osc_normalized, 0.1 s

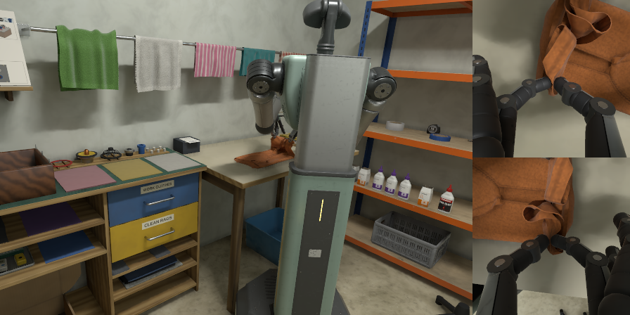R 566 -17 877, 31 32 -90, 81 -58 7, 1, tips 0 -12 144, 23 80 144, 0 7 144, -23 80 144. L 648 66 876, -3 -21 -98, -85 52 -9, 1, tips 0 12 144, 23 -84 143, 0 -7 144, -23 -83 143. Base. Camera -1203 349 1286, 96 -3 -29, -1 -100 6

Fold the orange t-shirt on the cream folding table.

[-0.004, 0.003, 0.002, 0.000, 0.000, 0.000, 1.00, 0.000, 0.000, 0.000, 0.000, 0.000, 0.000, 0.000, 0.000, 0.000, 0.000, 0.000, 0.000, -0.004, 0.003, 0.003, 0.000, 0.000, 0.000, 1.00, 0.000, 0.000, 0.000, 0.000, 0.000, 0.000, 0.000, 0.000, 0.000, 0.000, 0.000, 0.000, -0.087, 0.072, 0.000]
